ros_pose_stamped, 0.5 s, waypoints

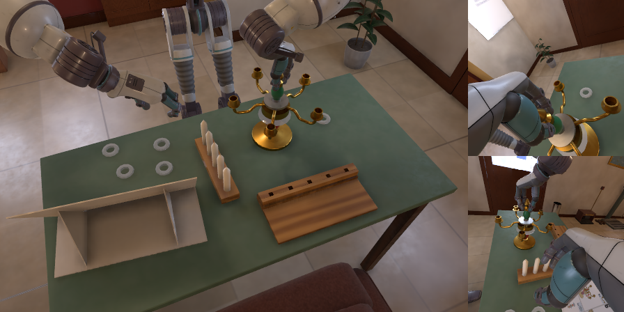R 534 -264 264, -29 17 -94, 50 87 0, 53, tips 22 21 153, 34 94 155, 9 95 155. L 524 103 249, 0 0 -100, 72 -70 0, 17, tips 22 -37 153, 35 -74 155, 10 -74 154. Base. Camera 1267 -291 941, -58 20 -79, 32 95 0
right_pose: {position: {x: 0.5338, y: -0.2636, z: 0.2643}, orientation: {x: -0.253, y: -0.952, z: -0.046, w: 0.163}}
right_gripper: {position: 0.0533}
right_thumb: {thumb_x: 0.0217, thumb_y: 0.0207, thumb_z: 0.1533}
right_index: {index_x: 0.0340, index_y: 0.0943, index_z: 0.1550}
right_middle: {middle_x: 0.0092, middle_y: 0.0946, middle_z: 0.1548}
left_pose: {position: {x: 0.5238, y: 0.1028, z: 0.2494}, orientation: {x: 0.921, y: 0.390, z: -0.002, w: 0.001}}
left_gripper: {position: 0.0166}
left_thumb: {thumb_x: 0.0222, thumb_y: -0.0366, thumb_z: 0.1531}
left_index: {index_x: 0.0346, index_y: -0.0735, index_z: 0.1548}
left_middle: {middle_x: 0.0099, middle_y: -0.0738, middle_z: 0.1544}
base: {forward: 0.0000, left: 0.0000, turn_left: 0.000}

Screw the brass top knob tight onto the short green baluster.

right_pose: {position: {x: 0.5343, y: -0.2635, z: 0.2640}, orientation: {x: -0.253, y: -0.952, z: -0.046, w: 0.163}}
right_gripper: {position: 0.0539}
right_thumb: {thumb_x: 0.0219, thumb_y: 0.0202, thumb_z: 0.1533}
right_middle: {middle_x: 0.0092, middle_y: 0.0953, middle_z: 0.1547}
left_pose: {position: {x: 0.5257, y: 0.1037, z: 0.2500}, orientation: {x: 0.920, y: 0.392, z: 0.001, w: 0.002}}
left_gripper: {position: 0.0204}
left_thumb: {thumb_x: 0.0225, thumb_y: -0.0346, thumb_z: 0.1533}
left_index: {index_x: 0.0342, index_y: -0.0763, index_z: 0.1552}
left_middle: {middle_x: 0.0101, middle_y: -0.0758, middle_z: 0.1541}
